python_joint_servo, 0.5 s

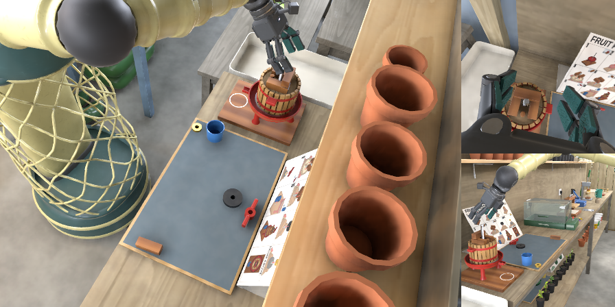R joints 107 -1 71 95 -116 -72 -81, 750 298 285, 64 7 -76, 11 -99 0, 86. Torso joints 777. Base. Camera 962 -488 1010, -22 49 -84, 86 51 8
arm.servo_j([1.864, -0.025, 1.245, 1.652, -2.032, -1.248, -1.417])
arm.gripper.move(0.086)
torso.move(0.777)
base.move(0.000, 0.000, 0.000)

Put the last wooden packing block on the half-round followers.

arm.servo_j([1.900, 0.104, 1.208, 1.831, -1.990, -1.430, -1.135])
